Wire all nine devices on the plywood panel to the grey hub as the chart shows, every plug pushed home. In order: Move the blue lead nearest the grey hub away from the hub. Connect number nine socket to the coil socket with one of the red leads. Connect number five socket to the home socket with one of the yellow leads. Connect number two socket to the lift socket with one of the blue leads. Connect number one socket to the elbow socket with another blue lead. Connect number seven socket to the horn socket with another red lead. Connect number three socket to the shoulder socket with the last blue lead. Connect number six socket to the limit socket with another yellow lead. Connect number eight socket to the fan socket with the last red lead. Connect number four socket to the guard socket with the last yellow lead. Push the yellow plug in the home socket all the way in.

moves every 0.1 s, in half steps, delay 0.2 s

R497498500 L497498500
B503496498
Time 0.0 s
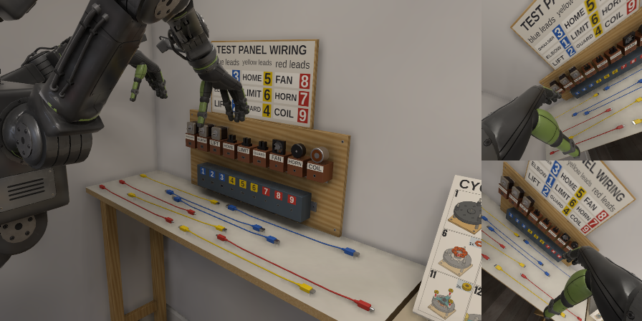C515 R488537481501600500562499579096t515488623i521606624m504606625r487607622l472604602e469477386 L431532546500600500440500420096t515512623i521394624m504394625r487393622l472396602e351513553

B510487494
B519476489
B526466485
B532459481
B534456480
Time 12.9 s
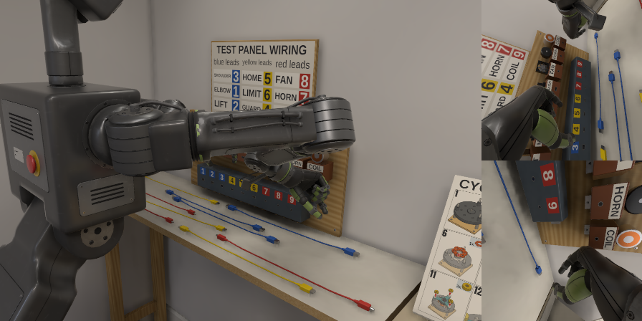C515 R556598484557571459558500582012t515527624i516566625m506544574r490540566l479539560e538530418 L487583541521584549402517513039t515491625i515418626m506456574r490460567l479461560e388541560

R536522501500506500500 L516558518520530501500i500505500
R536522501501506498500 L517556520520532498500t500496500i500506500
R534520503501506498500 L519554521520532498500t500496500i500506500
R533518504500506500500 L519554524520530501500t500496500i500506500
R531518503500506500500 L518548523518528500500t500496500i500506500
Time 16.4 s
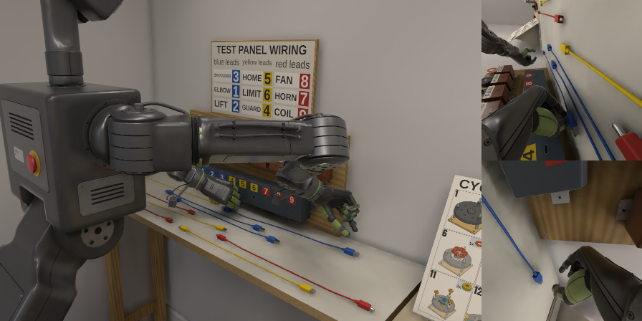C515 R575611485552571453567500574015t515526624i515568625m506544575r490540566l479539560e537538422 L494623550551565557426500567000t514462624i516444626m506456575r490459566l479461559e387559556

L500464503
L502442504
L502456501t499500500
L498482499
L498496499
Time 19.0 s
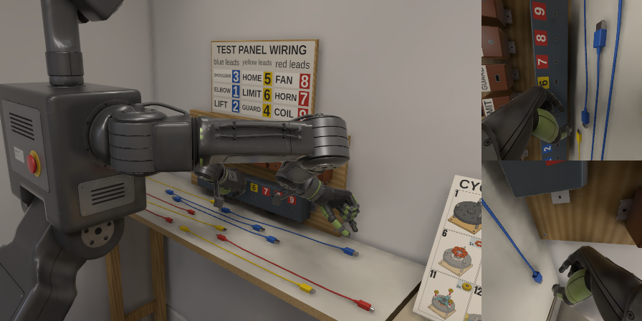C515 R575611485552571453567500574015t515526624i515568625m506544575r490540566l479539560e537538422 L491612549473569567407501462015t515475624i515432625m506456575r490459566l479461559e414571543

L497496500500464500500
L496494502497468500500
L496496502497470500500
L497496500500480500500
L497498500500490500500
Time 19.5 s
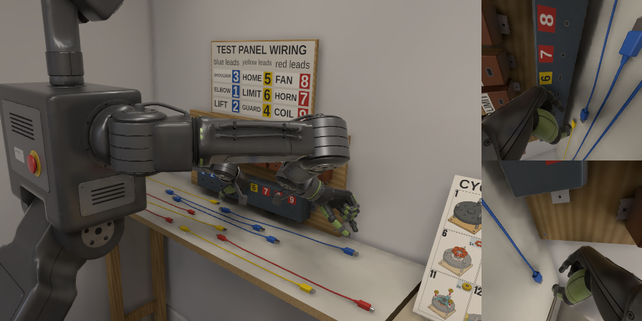C515 R575611485552571453567500574015t515526624i515568625m506544575r490540566l479539560e537538422 L490612549452570553425500433015t515475624i515432625m506456575r490459566l479461559e424572536

hold
L497498500
hold
hold
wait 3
L496496502
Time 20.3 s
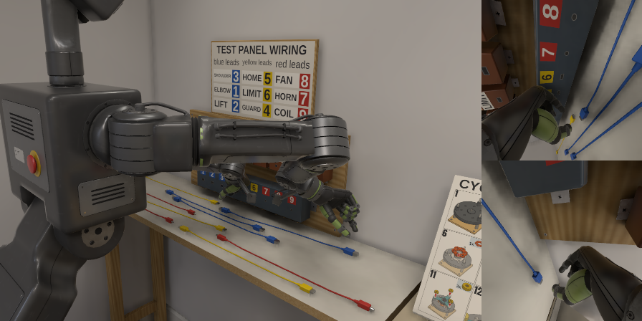C515 R575611485552571453567500574015t515526624i515568625m506544575r490540566l479539560e537538422 L490612549447571547433499426015t515475624i515432625m506456575r490459566l479461559e427572533

hold
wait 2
R490524497498498499500e498508506 L499526502501498498500
R483550496498494499500e496522515 L499552502501496498500
R484550497 L497552500501496498500
R490536497500496500500 L497538500
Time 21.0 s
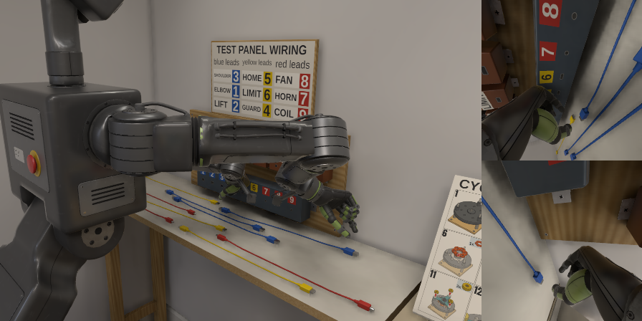C515 R574613485553571453567500575015t515526624i515568625m506544575r490540566l479539560e537539423 L490614549447571547433500426015t515475624i515432625m506456575r490459566l479461559e427573533

R494526498 L498526499
R496520499 L497518500500500500500
L497510500
R497500500
hold
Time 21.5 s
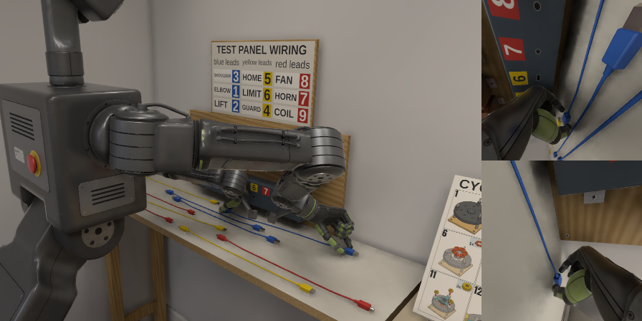C515 R572624484554571454564500577015t515526624i515568625m506544575r490540566l479539560e536544424 L490624549446570547435501424015t515475624i515432625m506456575r490459566l479461559e427577529

hold
R500498497t500504500i500496500 L496498499t502495500i500504500
R501496496 L496496499
Ri500495500 Lt502495500i500504500
R498496499t500503500i500495500 L497496500t500496500i500504500
Ri501495500 Lt500497500i500504500
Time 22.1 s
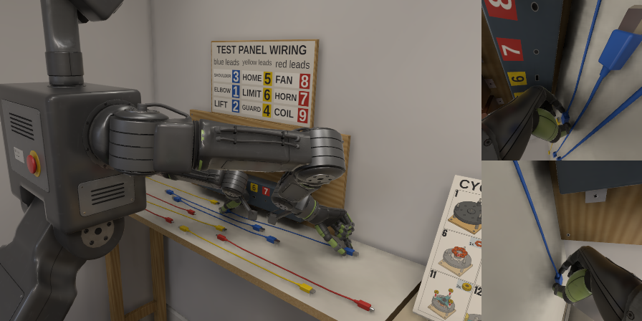C515 R573624484554571455564500577010t515529624i515565625m506543575r490540566l479539560e536544424 L490624549446570547435500424010t515471624i516435625m506456575r490459566l479461559e427577529

Rt500503501i501495500 Lt500496500i500504500
Rt500503501i501495500 Lt500496500i500504500
Rt500499500i500498500 Lt500497499i500503499m500500499
Rt501506498i501493498m500500499r500500499l500500499 Lt501491497i502510497m500500497r500500498l500500498
R497492500t501512496i502488496m500500497r500500497l501500497 L497492500t501485494i502515494r500500497
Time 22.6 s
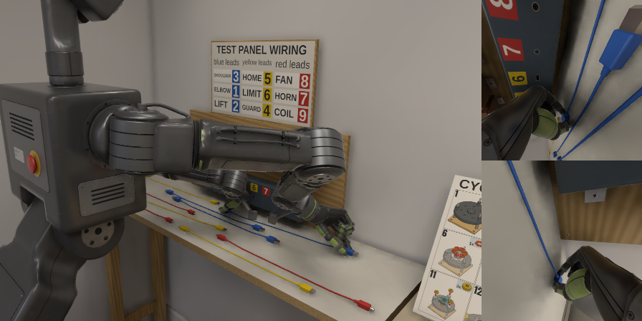C515 R573623484554571455564500577005t515532625i516560626m506543575r490540566l479539560e536544424 L490624549446570547435500424004t515467625i515439626m506456575r490459566l479461559e427577529

R497462500t501508497i501493497 L498462499t501484494i502515494m500500497r500500497l500500497
R496432499t501508498i501492498m500500497r500500497l501500497e507462482 L498434496t501484495i503516494m500500497r500500497
R493434486m500500497r500500497l501500497e508458475 L493436484m500500497r500500497l501499498
R488450474m500500497r500500497 L489452473m500500497r500500497l501499498e506480508
R487460468i501492497m500500497r500500497l500500498 L491460464m500500497r500500497l500499498e522436521
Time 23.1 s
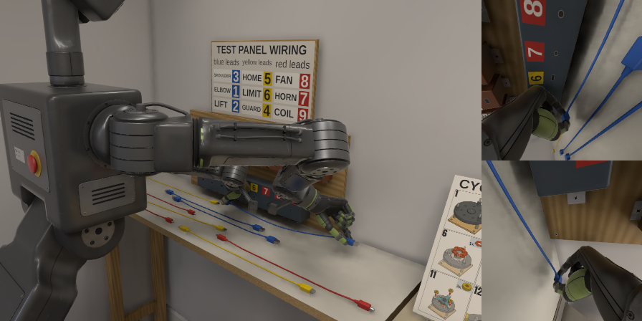C515 R572614484554571455564500577004t515532624i516559626m506544571r490540563l479539556e537540422 L490615548447570547435501424003t515466624i516441625m506456570r490460562l479461556e427575531

R483470452500500500500 L484470447500498500500e537390528
R475486424500498500500m500500497r500501497l500501498 L471486426500496500500m500500497r500499497l500500498e548384509
R469494409t501510497i501492497m500500497 L464494410499494502500e554398482
R467498405500498500500t501511497i502490497m500500497 L463496404499494502500t502484494m500500497l500499498e555418462
R468502408t501513496i502488496m500500497r499501498l500501499e487520406 L463504407500494500500e551442451
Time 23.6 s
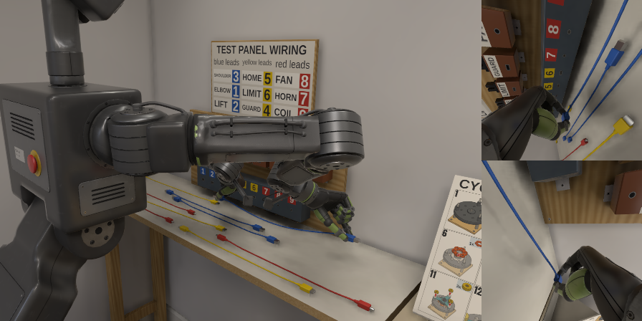C515 R568607469555571456563500578004t515532624i516558625m506544567r491540559l479540553e539534408 L485608533446571546435501424003t515466624i516441625m507456566r490459558l479460553e434555535

R468510411t501514496i502486496m500501498 L464514410m500499498r499499499e546466445
R477536431t501516495i502485494m500501498l500501499e484534437 L472538430499496502500e534510450
R487568463498498499500t501514496i502486495r500502499l500501499e494542479 L486568460e513558466
R493572486t502512497i502488496 L493572486e498566483
R498550499t501508498i501493498 L494552498e494550492
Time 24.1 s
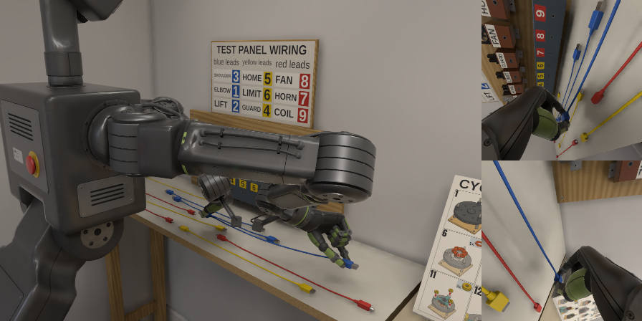C515 R561613446555571456562500578004t515533624i516558625m506545563r490542556l478541551e536539385 L477614510444570545438501421003t515466624i516440625m507455563r490458556l478459551e447543524

R498524499t501509497i501492497 L494526501e495526496
Rt501508498m500500501 Le497514497
hold
Ri501492498
hold
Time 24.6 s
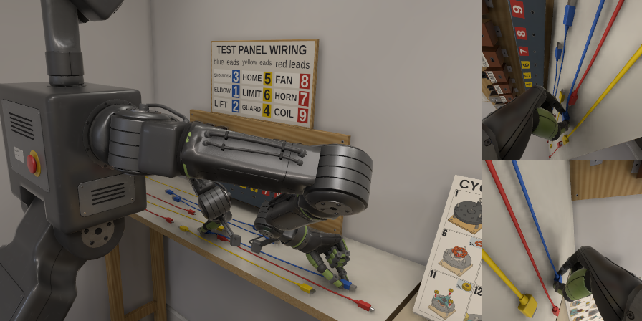C515 R560623445556570456562500579004t515532624i516559625m507545563r490543556l478542551e536544387 L476624510444570544438500421003t515466624i516440625m507455563r490458556l478459551e446555521

Lt503484495r500499499
hold
hold
Rt501507498i501493498r500500501l500500501 Lt502486496i502513496
Rt500503499i500497499r500500501l500500501 Lt501494498i501506498
